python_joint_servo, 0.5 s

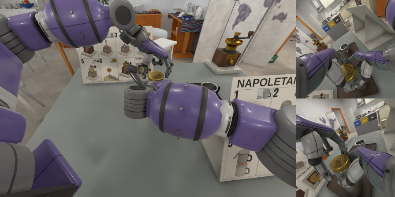R joints 115 -14 -99 90 -162 93 -11, 516 263 119, 53 66 -53, 78 -63 0, 54, tips 16 11 125, 24 80 125, 7 80 125, -10 43 56. L joints 143 73 -101 108 103 -60 -9, 515 265 165, 0 1 -100, -74 67 1, 76, tips 15 -1 124, 24 -90 126, 6 -95 125, -10 -40 66. Torso joints 328. Base. Head 37 43. Camera 179 50 413, 58 44 -69, 60 -80 0
right.servo_j([2.013, -0.246, -1.727, 1.579, -2.826, 1.617, -0.198])
right.gripper.move(0.054)
right.move_thumb(0.016, 0.011, 0.125)
right.move_index(0.024, 0.080, 0.125)
right.move_middle(0.007, 0.080, 0.125)
right.move_ring(-0.010, 0.043, 0.056)
left.servo_j([2.492, 1.275, -1.760, 1.877, 1.801, -1.042, -0.160])
left.gripper.move(0.076)
left.move_thumb(0.015, -0.001, 0.124)
left.move_index(0.024, -0.090, 0.126)
left.move_middle(0.006, -0.095, 0.125)
left.move_ring(-0.010, -0.040, 0.066)
torso.move(0.328)
base.move(0.000, 0.000, 0.000)
head.move(0.645, 0.758)

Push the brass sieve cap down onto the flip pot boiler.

right.servo_j([2.013, -0.249, -1.728, 1.577, -2.826, 1.622, -0.199])
right.gripper.move(0.039)
right.move_thumb(0.018, 0.050, 0.115)
right.move_index(0.022, 0.061, 0.122)
right.move_middle(0.007, 0.061, 0.121)
left.servo_j([2.578, 1.241, -1.830, 2.115, 1.253, -1.221, 0.946])
left.gripper.move(0.075)
left.move_index(0.024, -0.093, 0.125)
left.move_middle(0.006, -0.092, 0.125)
left.move_ring(-0.010, -0.040, 0.065)
